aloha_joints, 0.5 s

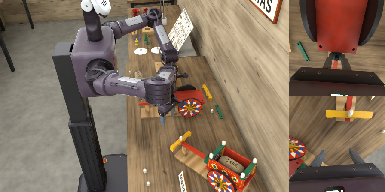R joints 105 39 -117 122 -69 0 31, 381 -143 149, 0 0 -100, -65 -76 0, 80. L joints 99 23 -116 105 -66 1 -9, 425 75 116, 0 1 -100, 1 -100 -1, 26. Torso joints 802. Base. Camera 252 -1208 1153, 1 79 -62, 100 -6 -5
[1.719, 0.405, -2.024, 1.834, -1.160, 0.024, -0.160, 0.24, 1.830, 0.683, -2.046, 2.126, -1.203, 0.007, 0.540, 0.73, 0.802, 0.000, 0.000, 0.000]

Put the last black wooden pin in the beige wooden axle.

[1.810, 0.523, -2.021, 1.934, -1.195, 0.071, -0.147, 0.24, 1.830, 0.681, -2.045, 2.127, -1.204, 0.007, 0.544, 0.73, 0.802, 0.000, 0.000, 0.000]
